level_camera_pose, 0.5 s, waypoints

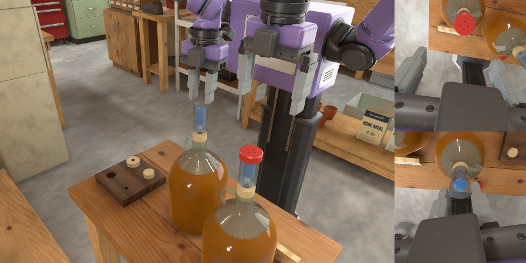R 17 298 644, -3 100 -6, -87 0 50, 32. L 128 213 467, 0 100 0, -71 0 70, 94. Base. Camera 692, 1 52 85, 100 -2 0
R504574411497600494413500550032 L532553367500600500429500570094 B500500500

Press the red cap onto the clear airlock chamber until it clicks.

R508580429497600495414500550066
